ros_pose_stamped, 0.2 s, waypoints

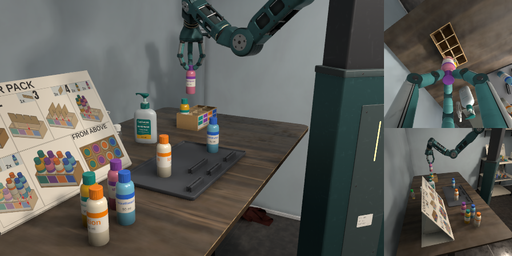R 550 242 239, 0 0 -100, -97 23 0, 19, tips 0 -17 152, 16 9 152, -15 9 152. Base. Camera -836 677 398, 92 -29 -27, -30 -95 1
pose: {position: {x: 0.5495, y: 0.2419, z: 0.2388}, orientation: {x: -0.619, y: 0.785, z: 0.001, w: 0.000}}
gripper: {position: 0.0190}
thumb: {thumb_x: 0.0000, thumb_y: -0.0174, thumb_z: 0.1519}
index: {index_x: 0.0160, index_y: 0.0092, index_z: 0.1519}
middle: {middle_x: -0.0152, middle_y: 0.0088, middle_z: 0.1521}
base: {forward: 0.0000, left: 0.0000, turn_left: 0.000}

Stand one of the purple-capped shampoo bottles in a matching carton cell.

pose: {position: {x: 0.5497, y: 0.2430, z: 0.2367}, orientation: {x: -0.619, y: 0.785, z: 0.000, w: 0.001}}
gripper: {position: 0.0041}
thumb: {thumb_x: 0.0000, thumb_y: -0.0074, thumb_z: 0.1475}
index: {index_x: 0.0028, index_y: 0.0017, index_z: 0.1454}
middle: {middle_x: -0.0022, middle_y: 0.0013, middle_z: 0.1457}
base: {forward: -0.0001, left: 0.0000, turn_left: 0.000}
